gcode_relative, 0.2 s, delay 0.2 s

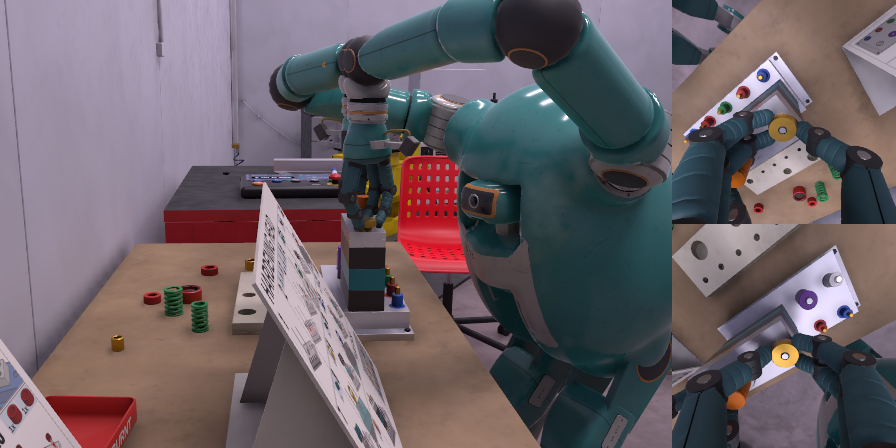R 364 -66 185, 0 -1 -100, -76 -65 1, 18, tips 0 -19 144, 12 15 145, -12 17 145. L 402 37 183, -1 0 -100, 87 49 -1, 18, tips 0 19 144, 12 -18 145, -12 -15 145. Base. Camera 876 960 414, -41 -89 -22, -91 41 1

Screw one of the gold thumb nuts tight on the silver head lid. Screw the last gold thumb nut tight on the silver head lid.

T1 G91 G1 X0.0 Y0.0 Z0.0 A0.0 B0.0 C-19.3 S3.0
T2 G91 G1 X-0.1 Y-0.6 Z0.1 A-0.5 B-0.2 C-19.4 S2.7
